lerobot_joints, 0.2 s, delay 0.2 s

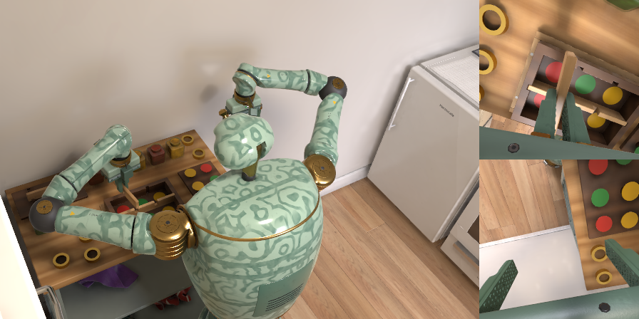R joints 127 48 -94 115 -108 118 -152, 431 -200 1065, 0 0 -100, 0 100 0, 110. L joints 102 57 -79 124 140 -124 -60, 421 238 986, 0 0 -100, 17 -98 0, 9. Torso joints 258. Base. Camera -627 591 2238, 56 -43 -71, -52 -85 10
{"right_j1.pos": 126.6, "right_j2.pos": 47.8, "right_j3.pos": -94.5, "right_j4.pos": 115.2, "right_j5.pos": -108.1, "right_j6.pos": 118.3, "right_j7.pos": -152.1, "right_grip.pos": 100, "left_j1.pos": 101.7, "left_j2.pos": 57.0, "left_j3.pos": -78.8, "left_j4.pos": 123.6, "left_j5.pos": 139.6, "left_j6.pos": -123.6, "left_j7.pos": -59.8, "left_grip.pos": 8, "t1.pos": 258.1, "forward.pos": 0.0, "left.pos": 0.0, "turn_left.pos": 0.0}

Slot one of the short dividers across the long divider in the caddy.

{"right_j1.pos": 126.6, "right_j2.pos": 47.9, "right_j3.pos": -94.4, "right_j4.pos": 115.2, "right_j5.pos": -108.1, "right_j6.pos": 118.2, "right_j7.pos": -152.1, "right_grip.pos": 100, "left_j1.pos": 94.9, "left_j2.pos": 54.1, "left_j3.pos": -77.9, "left_j4.pos": 127.5, "left_j5.pos": 133.2, "left_j6.pos": -120.7, "left_j7.pos": -65.7, "left_grip.pos": 0, "t1.pos": 258.0, "forward.pos": 0.0, "left.pos": 0.0, "turn_left.pos": 0.0}
